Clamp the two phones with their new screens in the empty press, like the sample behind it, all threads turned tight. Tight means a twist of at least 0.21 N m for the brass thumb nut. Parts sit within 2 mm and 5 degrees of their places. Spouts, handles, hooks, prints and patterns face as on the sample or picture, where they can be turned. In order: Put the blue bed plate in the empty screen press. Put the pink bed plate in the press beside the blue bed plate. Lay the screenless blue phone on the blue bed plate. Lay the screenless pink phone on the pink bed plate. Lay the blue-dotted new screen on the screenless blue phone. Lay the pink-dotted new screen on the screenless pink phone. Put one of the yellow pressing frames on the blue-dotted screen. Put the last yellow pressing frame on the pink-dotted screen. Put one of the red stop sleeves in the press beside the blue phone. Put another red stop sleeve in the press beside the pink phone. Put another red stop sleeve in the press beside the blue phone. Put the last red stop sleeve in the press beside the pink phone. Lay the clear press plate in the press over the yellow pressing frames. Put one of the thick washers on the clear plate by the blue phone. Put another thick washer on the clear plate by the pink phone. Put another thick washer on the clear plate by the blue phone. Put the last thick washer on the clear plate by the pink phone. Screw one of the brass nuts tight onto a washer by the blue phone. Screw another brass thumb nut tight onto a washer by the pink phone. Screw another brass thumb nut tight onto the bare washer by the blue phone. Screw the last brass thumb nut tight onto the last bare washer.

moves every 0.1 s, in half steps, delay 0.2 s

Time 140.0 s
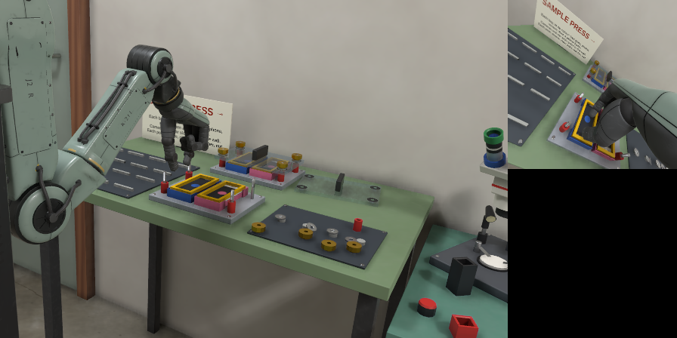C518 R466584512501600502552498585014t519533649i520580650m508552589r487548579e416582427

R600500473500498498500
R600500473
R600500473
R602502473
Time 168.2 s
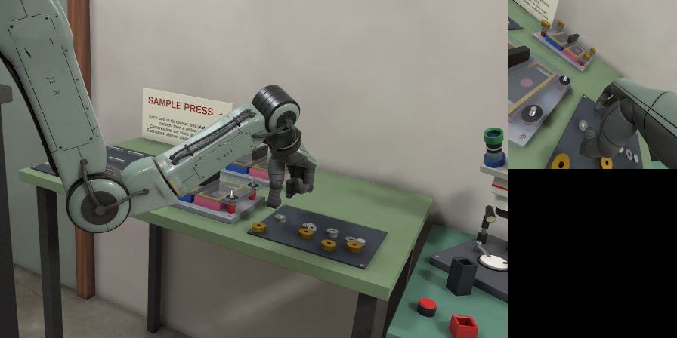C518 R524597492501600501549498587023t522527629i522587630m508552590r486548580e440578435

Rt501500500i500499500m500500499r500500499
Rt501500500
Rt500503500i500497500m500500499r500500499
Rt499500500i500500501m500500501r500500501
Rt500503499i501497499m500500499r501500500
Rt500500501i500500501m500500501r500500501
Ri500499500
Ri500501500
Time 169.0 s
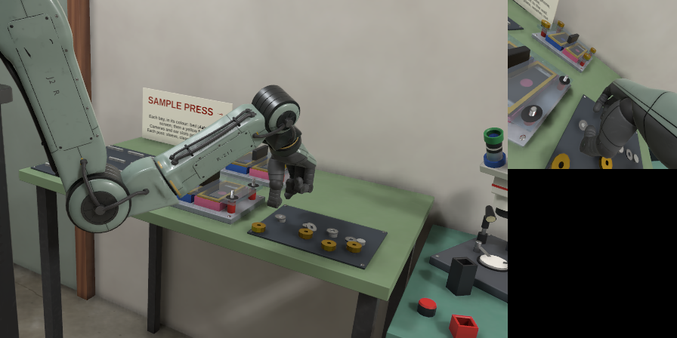C518 R524597492501600501549498587019t522530628i523583630m508552589r487548579e440578435

hold
R500508500t500500499
R500520500
R500530500
R500536500
R498532500
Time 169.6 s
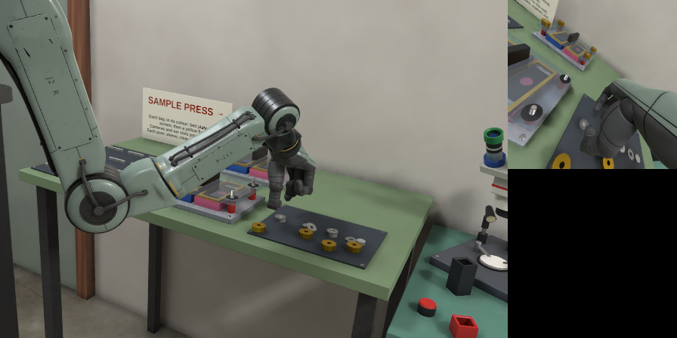C518 R524599492501600501549498587019t522530629i523583630m508552589r486548579e440578435

R498522500
R500512500
hold
hold
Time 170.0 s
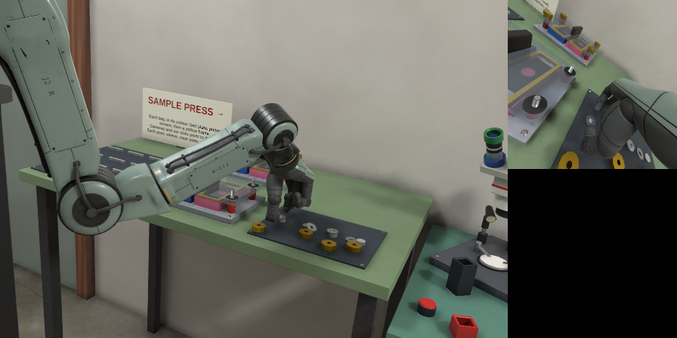C518 R523606492501600501549498587019t522530628i523583630m508552589r486548579e437579434

Rt500502500i500498500
Rt500505500i500496500
Ri500496500
Ri500496500
Ri501496500
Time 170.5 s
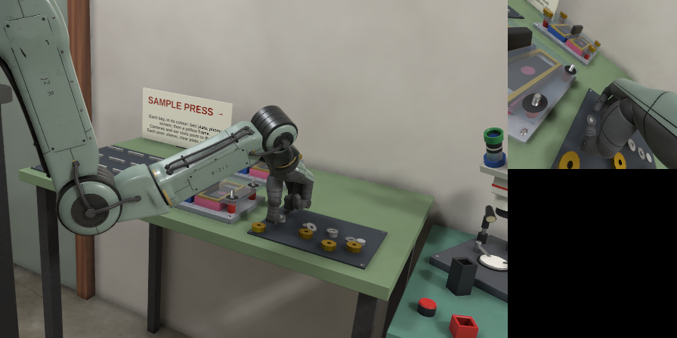C518 R524606492501600501549498587016t522531628i523581630m508552589r486548579e437579434

Rt500501500i501496500
Rt500502500i501496500
Rt500503500i500496500
Rt500503500i500496500
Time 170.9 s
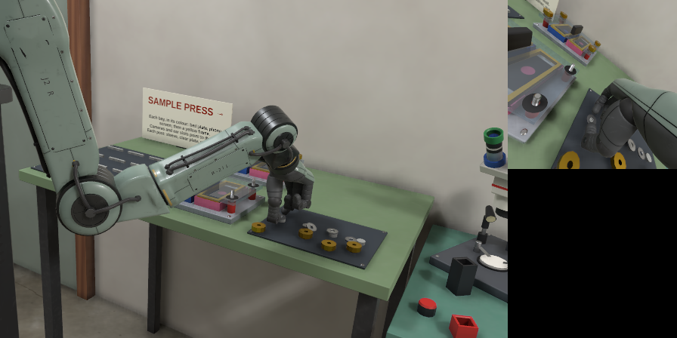C518 R524606492501600501549498587010t522535628i524576630m508552589r486548579e437579434

Rt500503500i500496500
Rt500499500i500499500
Rt500501499i500498499m500500498r500500499
Rt500502498i500497498m500500496r500500496
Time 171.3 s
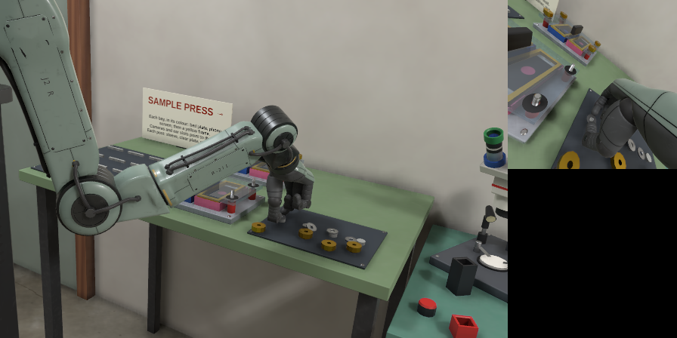C518 R524606492501600501549498587006t522537629i524573631m508552589r486548579e437579434

Rt500504498i500496498
Rm500500496r500500496
Ri501496499m500500496r500500497
Rm500500496r500500497
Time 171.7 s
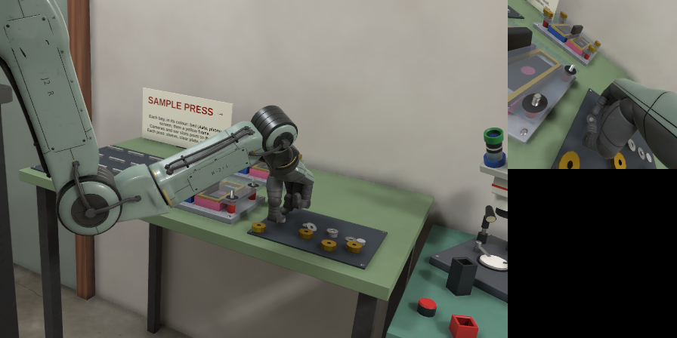C518 R524606492501600501549498587007t522537628i524573630m508552586r486548576e437579434

R500498500m500500496r500501497
R500490500
R500480500i500496498m500501497r500501497
R500476500
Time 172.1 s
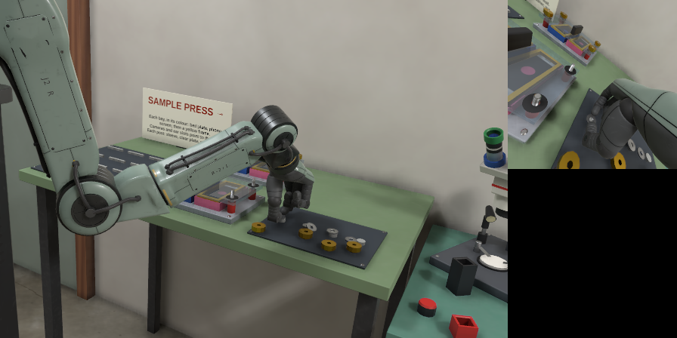C518 R524606492501600501549498587006t522537628i524572631m508553581r486549573e437579434

R500476500
R498478502t501503499m500500499r500501499
R496478502
R492478505
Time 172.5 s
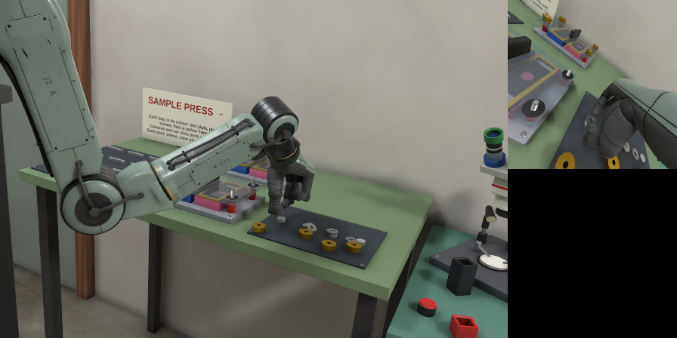C518 R524601492501600501549498587007t522537628i524572631m508553578r486550570e438579435

R489476509500500502500
R478470519
R465464530500502500500
R446464544
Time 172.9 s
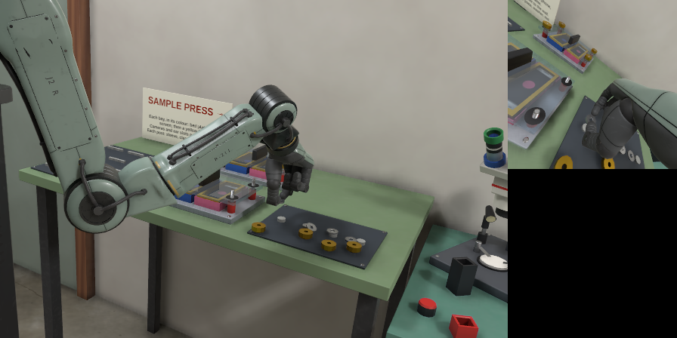C518 R522596493501600502549498587007t523537629i524572631m508553578r486551569e440578436

R432466556
R424474561
R424482563500502500500
R422490563
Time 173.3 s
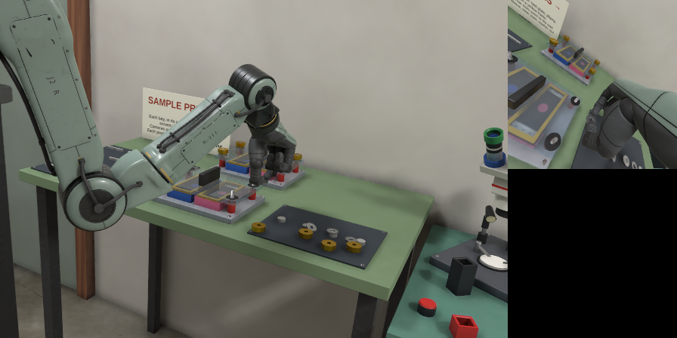C518 R511588502501600501550498587007t523537629i524572631m508553578r486551569e436579438

R422494563
R423496565
R421498565500502502500
R423500565
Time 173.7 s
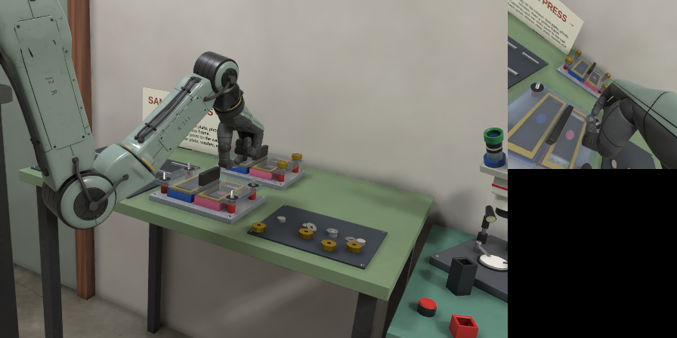C518 R493586516501600501551498586007t523537629i524572631m508553578r486551569e430580440

R424504563
R432514556502500500500
R444522544
R469524526
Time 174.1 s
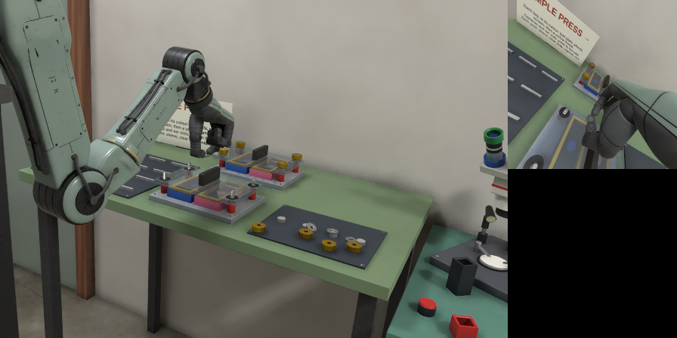C518 R475586530501600500552499586007t523537629i524572631m508553578r486551569e426580443

R487522511
R496516502
R498506500
R500502500
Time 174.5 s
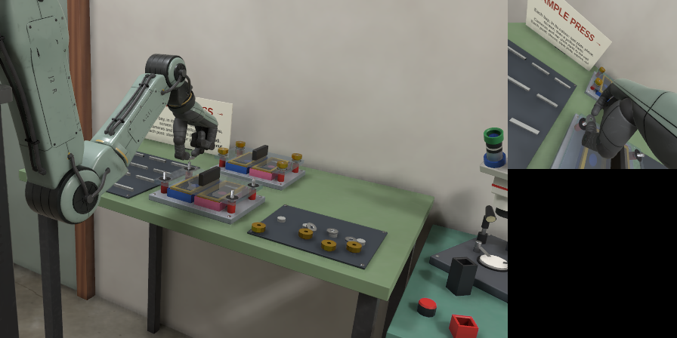C518 R467591537501600501552499585007t523537629i524572631m508553578r486551569e423580443

hold
hold
hold
hold
R500500500
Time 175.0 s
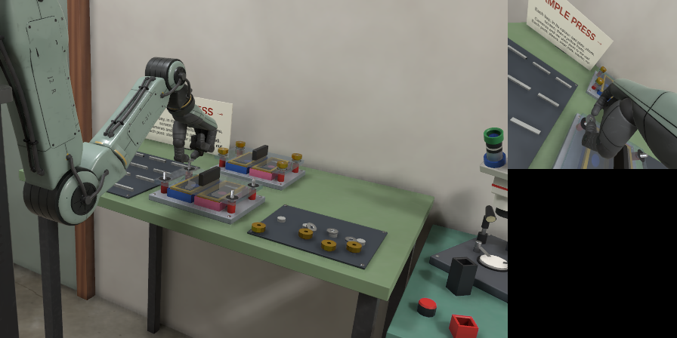C518 R467592537501600501552498586007t523537629i524572631m508553578r486551569e423580442

R502504500
R502508500
R500512500
R500516500
R500516500
R500514500
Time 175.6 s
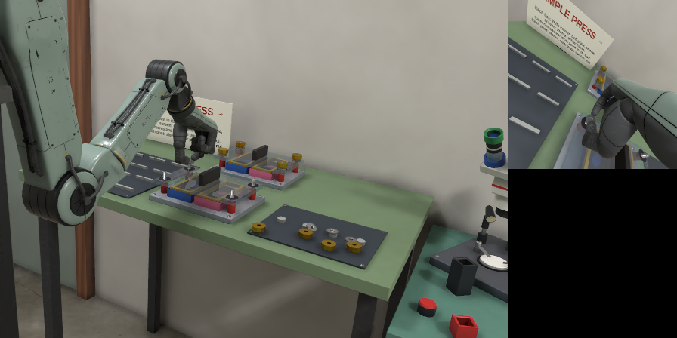C518 R467594537501600501552498586007t523537629i524572631m508553578r486551569e422580441

R500514498
hold
R500502500
hold
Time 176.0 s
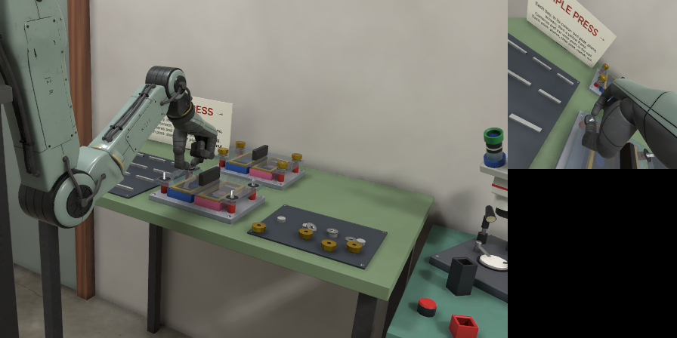C518 R467597537501600501552498586007t523537629i524572631m508553578r486551569e422581439

hold
Rt500502500i501498499
Rt500500499i500499500
Rt500499500i500501500
hold
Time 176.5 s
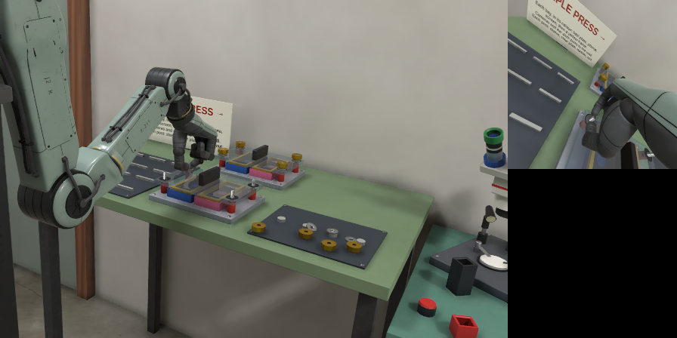C518 R467597537501600501552498586007t523537629i524572631m508553578r486551569e422581439

Rt500498500i500502500
Ri500502500
Rt500495500i499506500m500500501r500500501
Rt500494501i499509500m500499506r500499505
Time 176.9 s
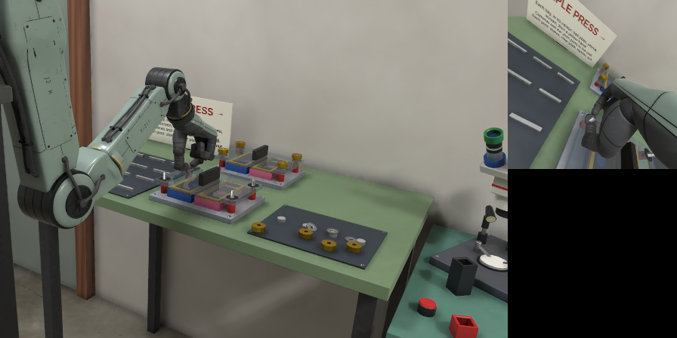C518 R467597537501600501552498586009t523535629i524573631m508553578r486551569e422581439

Rt500496500i499507500m500499508r500499506
Rt500499500i499505500m500499508r500499507
Ri500501500m500500506r500499506
Rt500501500
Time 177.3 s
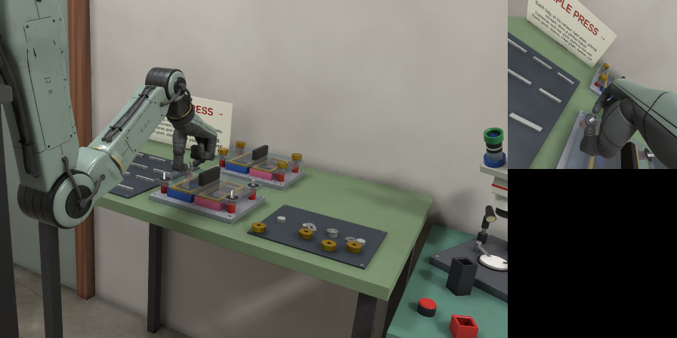C518 R467597537501600501552498586018t522529629i523581631m508552583r486550573e422581439

R500490500
R500472500
R500454500m500500501
R504442498
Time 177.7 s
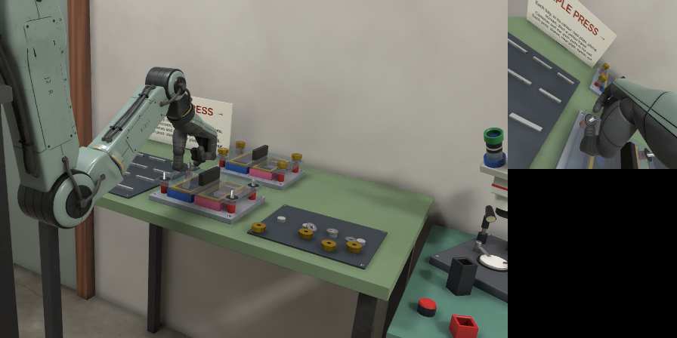C518 R467596537501600501552498586018t522530629i523582631m508552589r487549579e422581440

R515444490
R530458479
R548472465t500499500i500501500
R567486450
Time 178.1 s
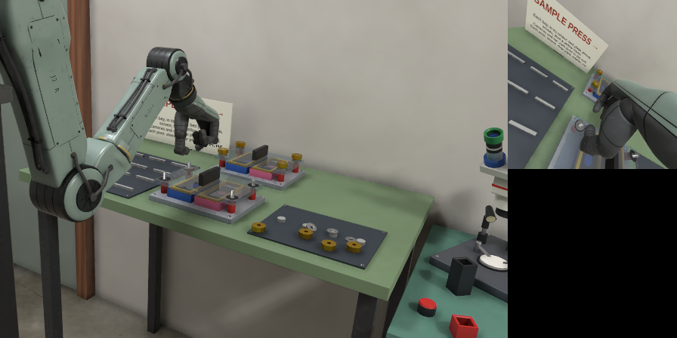C518 R469585536501600502552498586018t522530629i523582631m508552590r487549579e425579445

R580494443
R586498438
R588502438
R588504438500498500500
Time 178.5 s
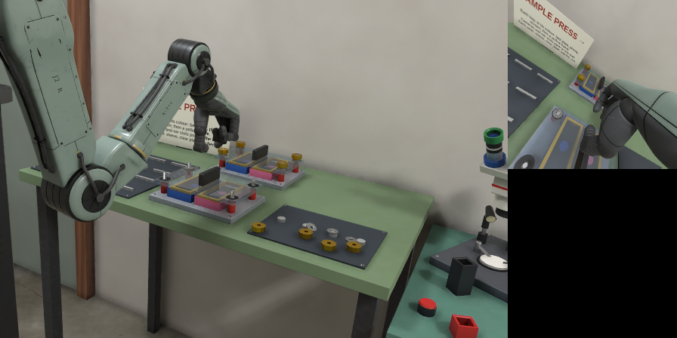C518 R483581526501600502552498586019t522530629i523583631m508552590r487549579e430579445

R586506438
R586510438
R586514438
R584518439
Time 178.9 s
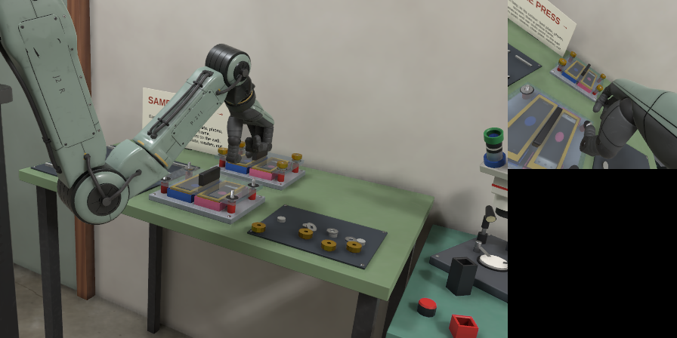C518 R502582512500600502551498586019t522530629i523583631m508552590r487549579e437578442

R584520439
R584524439
R582526441498498498500
R582528441
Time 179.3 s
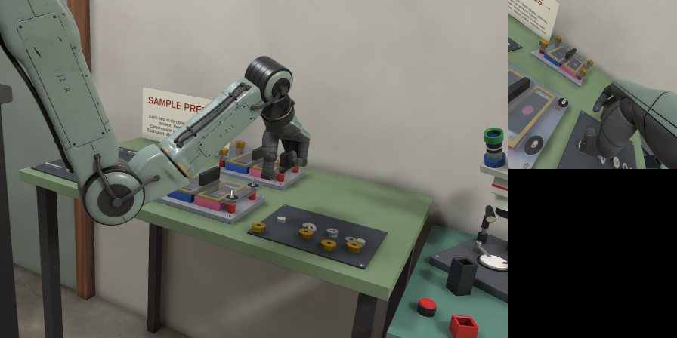C518 R524586497500600502551498586019t522530629i523583631m508552590r487549579e448575439

R580526443
R577526445
R560524457500500500500
R535520474
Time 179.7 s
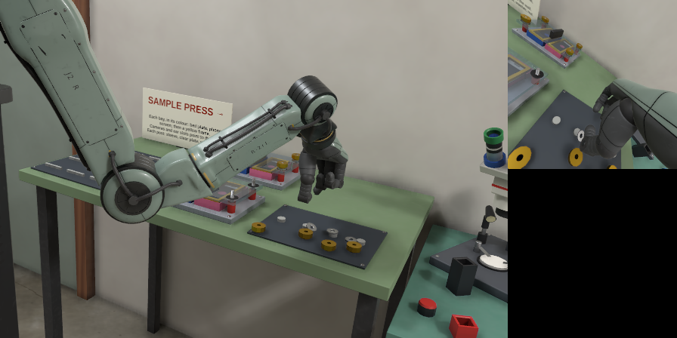C518 R541592486500600501549499587019t522530629i523583631m508552590r487549579e455573437

R517512488
R506506495
R502502498
hold
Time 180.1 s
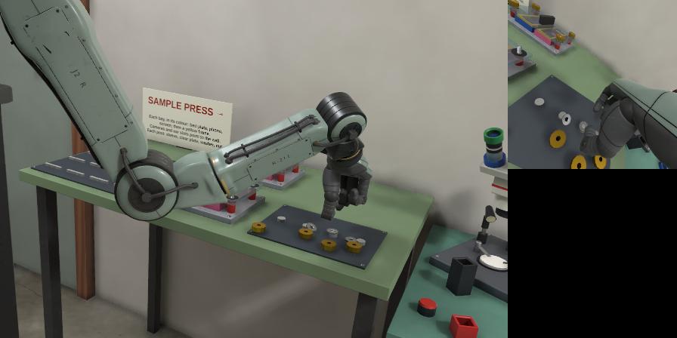C518 R550596479500600502549499587019t522530629i523583631m508552590r487549579e461570434

hold
hold
hold
hold
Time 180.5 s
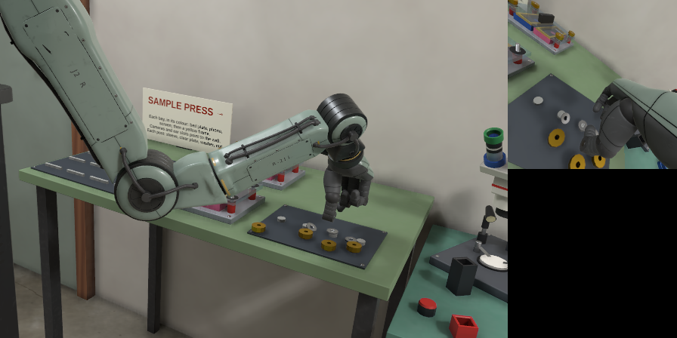C518 R551596479500600501549499587019t522530629i523583631m508552590r487549579e461570434

R500514500
R500530500
R498536500
R500534500500500498500
R500526502
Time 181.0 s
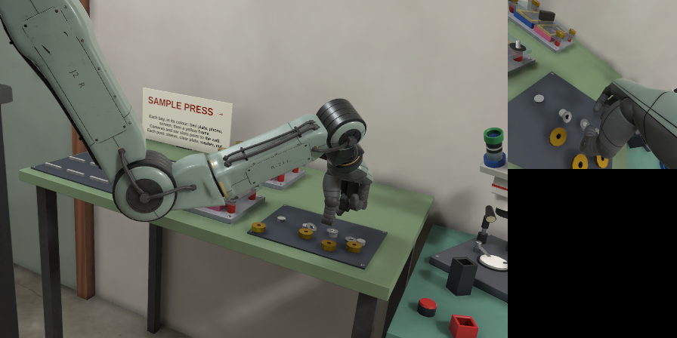C518 R551600479500600501549499587019t522530629i523583631m508552590r487549579e460571434

R500518500
R500510500
hold
hold
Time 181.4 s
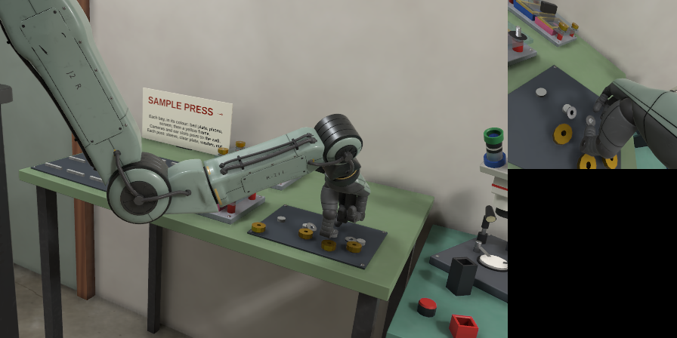C518 R551606479501600501549499587019t522530629i523583631m508552590r487549579e458572434

Rt500502500i500498500
Rt500505500i500495500
hold
Ri501495500
Ri501495500
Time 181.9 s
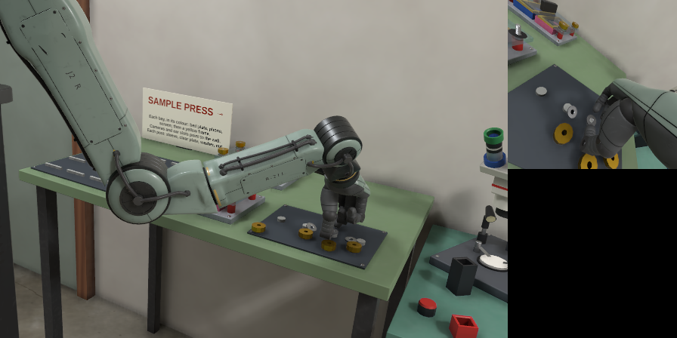C518 R551606479501600501549499587015t522532629i523580631m508552590r487549579e458572434

Rt500501500i501495500
Rt500502500i500495500
Rt500503500i500495500
Rt500504500i500495500
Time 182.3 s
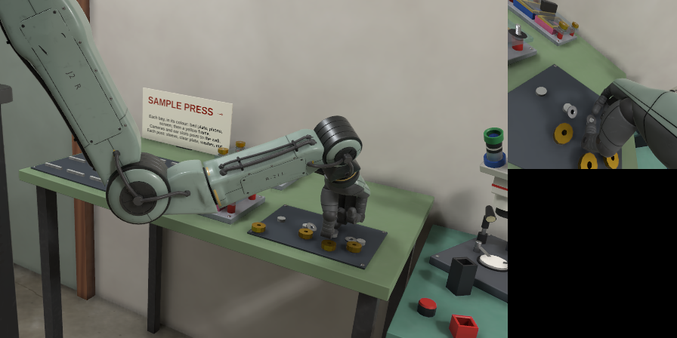C518 R551606479501600501549499587010t522535629i524575631m508552590r487549579e458572434

Rt500500499i500499499
Rt500502498i501497498m500500497r500500498
Rt500503497m500499496r500500496
Rt501504498i501496498
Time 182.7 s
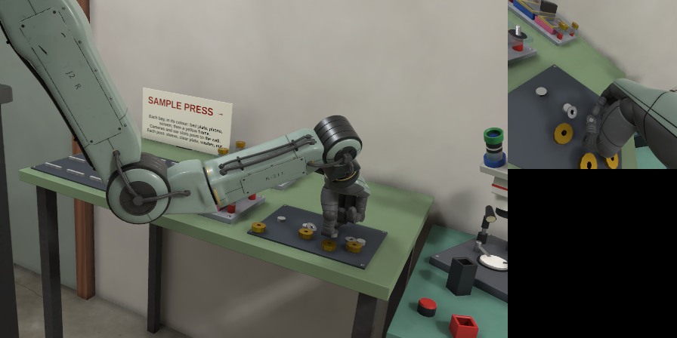C518 R551606479501600501549498587007t522536630i524572632m508552590r487549579e458572434

Rm500500496r500500497
Rt500503499m500500496r500500497
Rm500500496r500500497
Rm500500496r500501497
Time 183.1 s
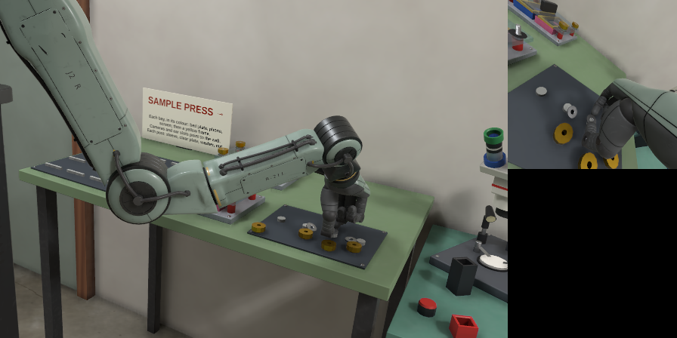C518 R551606479501600501549499587007t523536629i524573631m508551585r487549575e458572434

R500498500
R500490500m500501497r500501497
R500482500
R500476500
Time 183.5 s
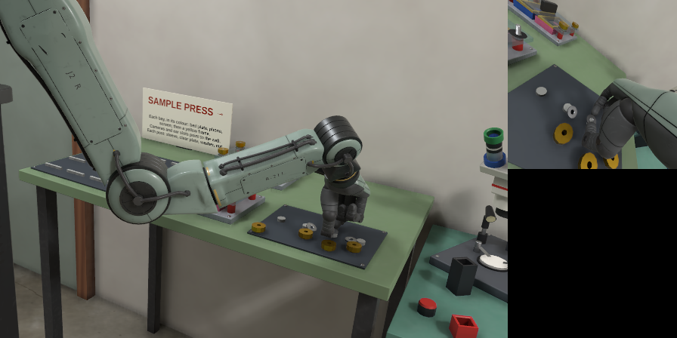C518 R551606479501600501549499587007t523536629i524573631m508552580r487550572e458572434

R498476500
R496476500
R492478503
R487480505
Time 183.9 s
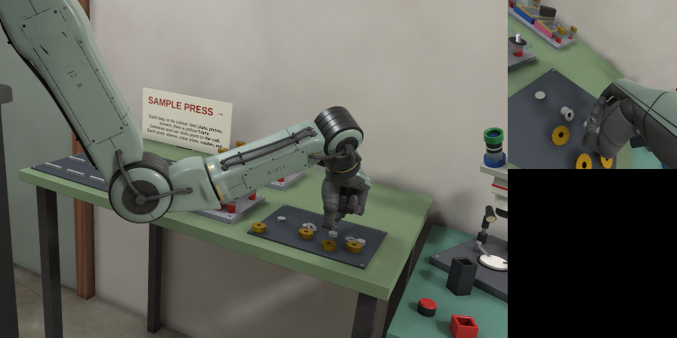C518 R550601479501600501549498587007t523536629i524573631m508553578r487550569e459571434

R479482506
R459480511
R437480517500502502500
R420480525
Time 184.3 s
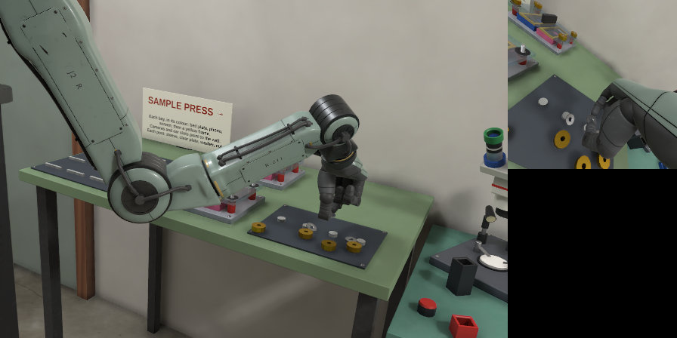C518 R546596480501600501549498587007t523536629i524573631m508553578r487550569e456573435

R407480528
R403480529500502500500
R403482529
R403484529
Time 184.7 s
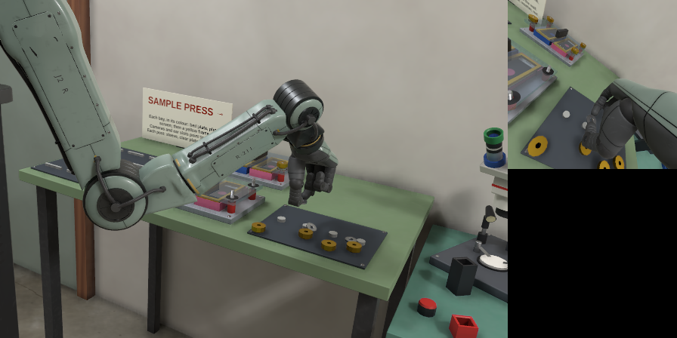C518 R527591485501600501551498586007t523536629i524573631m508553578r487550569e442578434

R403488529500502502500
R410496526
R424504522
R451512513
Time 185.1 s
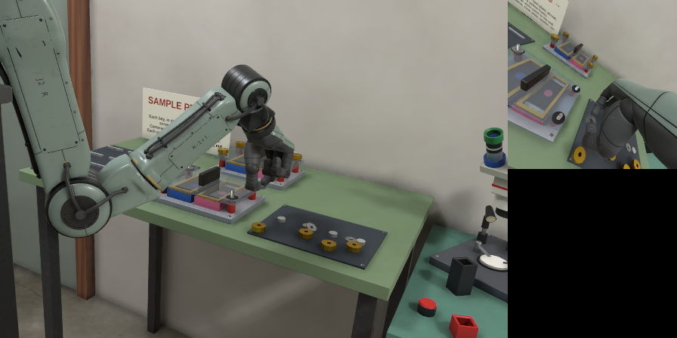C518 R506588491502600501552498585007t523536629i524573631m508553578r487550569e427581432

R479518506
R492514503
R498506502
hold
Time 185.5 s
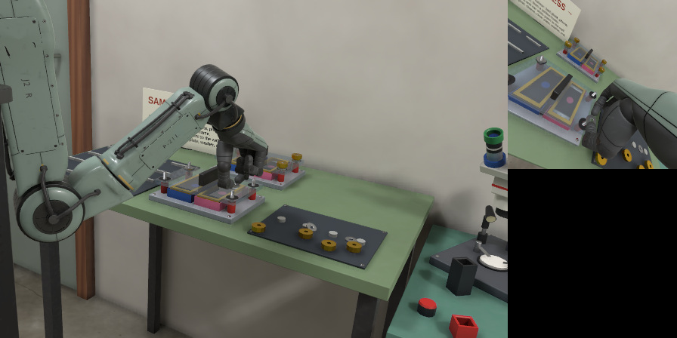C518 R496591493501600501552498585007t523536629i524573631m508553578r487550569e421581429

hold
hold
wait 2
R500508498
R500516498
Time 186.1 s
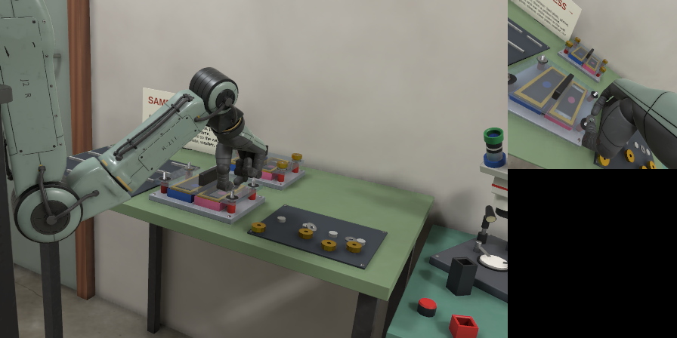C518 R496591494501600501552498585007t523536629i524573631m508553578r487550569e421581429

R500518500
R500516500
R500516500
R500514500
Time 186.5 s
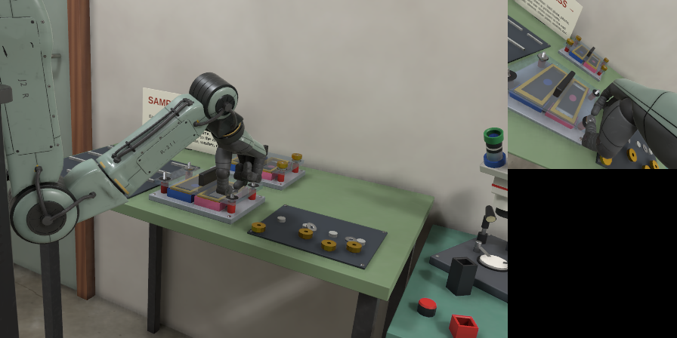C518 R496594493501600501552498585007t523536629i524573631m508553578r487550569e420582429

R500508500
hold
hold
Ri500496499m500501499r500501500
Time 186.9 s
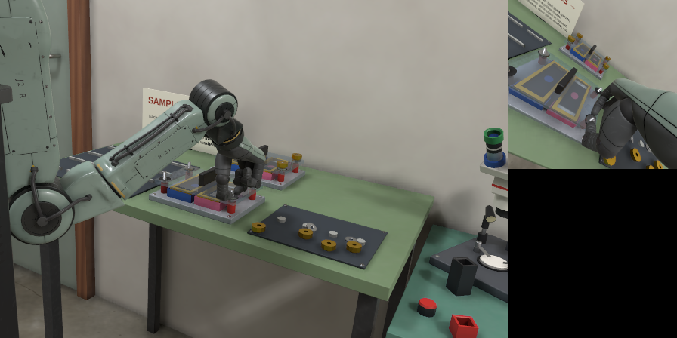C518 R496597493501600501552498585007t523536629i524573631m508553578r487550569e418582428

Rt500501500i500499500m500501500
Rt500499500i500501500m500499500r500499500
Rm500499501r500499500
Rt500499500i500502500
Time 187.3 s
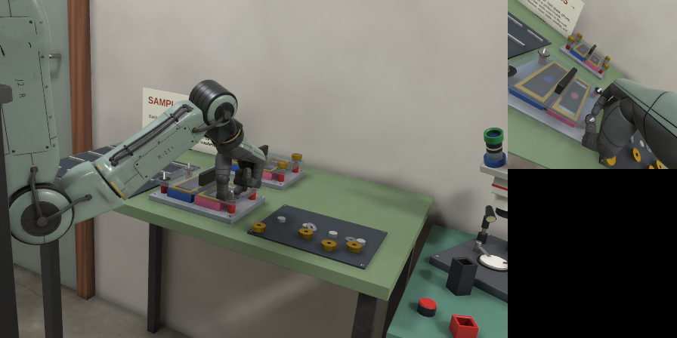C518 R496597493501600501552498585008t523536629i524573631m508553578r486551569e418582428

Rt500498500i500502500
Rt500496500i500504500
Rt500493501i499510500m500500503r500500503
Rt500496500i499508500m500500507r500499506
Rt500499500m500500507r500499507
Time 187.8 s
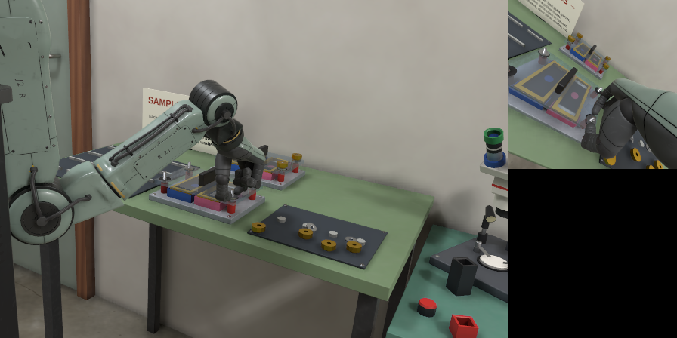C518 R496597493501600501552498585011t522533629i524575631m508552579r487550569e418582428

R500498500t500501499i499501500m500500507r500499506
R500482500r500500504
R500464500m500500503r500500503
R504452500500502500500
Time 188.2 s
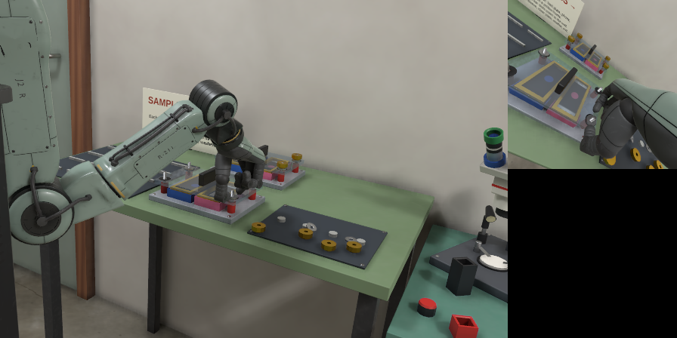C518 R496597493501600501552498585018t522530629i523583631m508552586r487548577e418582428

R514448496500504500500
R537460488500510500500
R560476479500516500500t500499500
R582494473500522500500
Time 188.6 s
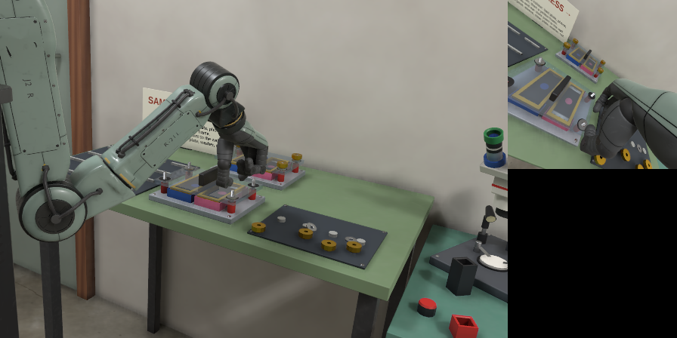C518 R498587493501600502553498585018t522531628i523583631m508552589r487548579e424581431

R593508470500524500500
R597516467498526500500
R597520467498528500500
R597522467500526498500
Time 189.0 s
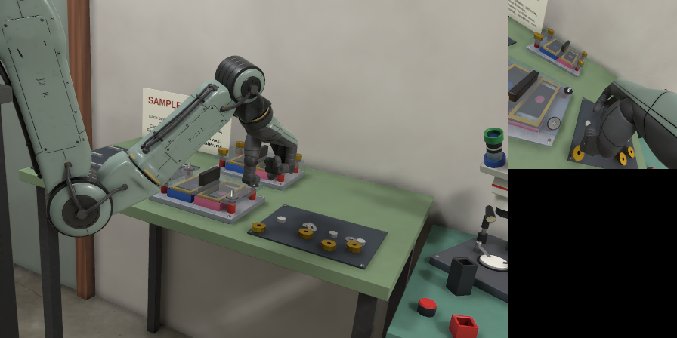C518 R517586487501600501567499574018t522530628i523583631m508552589r487548579e437579435

R597522467500526498500
R595522468500528498500
R595524469500526496500
R589524470498524496500
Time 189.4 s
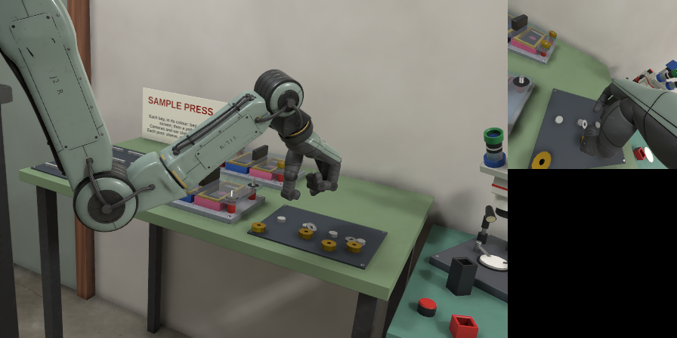C518 R536590481500600501580500561019t522530628i523583631m508552589r487548580e445577436

R578524473498522498500
R550524482500516498500
R525522491500508496500
R508514497
